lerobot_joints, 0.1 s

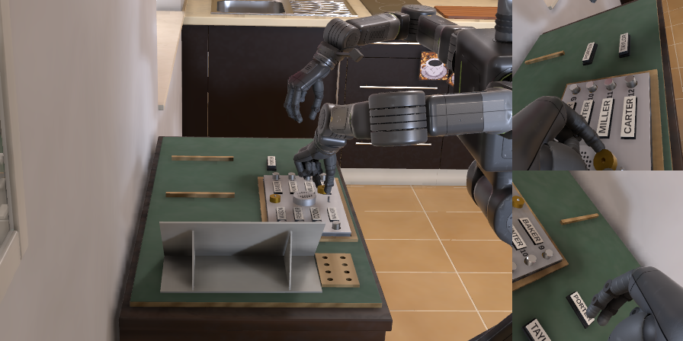R joints 95 83 -90 127 78 -57 23, 406 -296 143, 0 0 -100, 91 42 0, 25, tips 15 26 124, 23 66 125, 6 66 126, -10 40 66, -21 39 59. L joints 99 32 -112 114 78 -34 31, 386 -16 69, -15 -8 -99, -51 86 0, 9, tips 15 -30 124, 16 -63 125, 7 -45 62, -10 -43 56, -22 -42 51. Torso joints 283. Base. Camera 607 1761 804, -4 -93 -37, -100 3 3
{"right_j1.pos": 94.6, "right_j2.pos": 82.8, "right_j3.pos": -90.2, "right_j4.pos": 126.6, "right_j5.pos": 77.5, "right_j6.pos": -56.6, "right_j7.pos": 22.7, "right_grip.pos": 26, "right_thumb_x.pos": 15.3, "right_thumb_y.pos": 26.5, "right_thumb_z.pos": 124.2, "right_index_x.pos": 23.5, "right_index_y.pos": 66.0, "right_index_z.pos": 125.1, "right_middle_x.pos": 5.8, "right_middle_y.pos": 66.5, "right_middle_z.pos": 125.6, "right_ring_x.pos": -9.8, "right_ring_y.pos": 40.2, "right_ring_z.pos": 65.9, "right_little_x.pos": -21.3, "right_little_y.pos": 39.4, "right_little_z.pos": 59.5, "left_j1.pos": 99.3, "left_j2.pos": 31.8, "left_j3.pos": -111.6, "left_j4.pos": 113.9, "left_j5.pos": 78.0, "left_j6.pos": -33.9, "left_j7.pos": 31.4, "left_grip.pos": 10, "left_thumb_x.pos": 15.3, "left_thumb_y.pos": -29.7, "left_thumb_z.pos": 124.4, "left_index_x.pos": 15.7, "left_index_y.pos": -62.6, "left_index_z.pos": 125.4, "left_middle_x.pos": 6.7, "left_middle_y.pos": -45.3, "left_middle_z.pos": 62.4, "left_ring_x.pos": -10.1, "left_ring_y.pos": -43.3, "left_ring_z.pos": 55.7, "left_little_x.pos": -21.8, "left_little_y.pos": -41.6, "left_little_z.pos": 50.9, "t1.pos": 282.7, "forward.pos": 0.0, "left.pos": 0.0, "turn_left.pos": 0.0}

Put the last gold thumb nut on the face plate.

{"right_j1.pos": 94.6, "right_j2.pos": 82.9, "right_j3.pos": -90.2, "right_j4.pos": 126.6, "right_j5.pos": 77.6, "right_j6.pos": -56.6, "right_j7.pos": 22.6, "right_grip.pos": 26, "right_thumb_x.pos": 15.2, "right_thumb_y.pos": 26.7, "right_thumb_z.pos": 124.2, "right_index_x.pos": 23.5, "right_index_y.pos": 65.7, "right_index_z.pos": 125.0, "right_middle_x.pos": 5.8, "right_middle_y.pos": 66.4, "right_middle_z.pos": 125.6, "right_ring_x.pos": -9.8, "right_ring_y.pos": 40.2, "right_ring_z.pos": 66.1, "right_little_x.pos": -20.8, "right_little_y.pos": 39.4, "right_little_z.pos": 59.0, "left_j1.pos": 98.7, "left_j2.pos": 31.9, "left_j3.pos": -111.7, "left_j4.pos": 113.8, "left_j5.pos": 76.6, "left_j6.pos": -33.6, "left_j7.pos": 32.3, "left_grip.pos": 0, "left_thumb_x.pos": 16.3, "left_thumb_y.pos": -42.1, "left_thumb_z.pos": 121.3, "left_index_x.pos": 17.3, "left_index_y.pos": -50.8, "left_index_z.pos": 121.7, "left_middle_x.pos": 6.6, "left_middle_y.pos": -44.5, "left_middle_z.pos": 62.9, "left_ring_x.pos": -10.2, "left_ring_y.pos": -43.5, "left_ring_z.pos": 55.5, "left_little_x.pos": -21.1, "left_little_y.pos": -40.8, "left_little_z.pos": 51.7, "t1.pos": 282.7, "forward.pos": 0.1, "left.pos": 0.0, "turn_left.pos": 0.0}
